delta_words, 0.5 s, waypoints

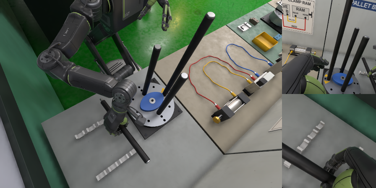R -16 626 135, 32 95 3, -74 27 -62, 19, tips 15 30 124, 24 63 125, 7 64 126, -10 42 56, -22 42 51. L 89 406 537, -35 65 -67, -83 12 54, 96, tips 15 12 123, 21 -106 124, 4 -106 125, -13 -107 122, -28 -104 102. Base. Camera 721, 9 90 43, 99 -10 0

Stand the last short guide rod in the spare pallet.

R right 24 up 78 away 35 tipnear 13 ccw 16 tipright 26 close 15t503522492i498488496m499488495r500501500l500500500 L right 0 B500500500
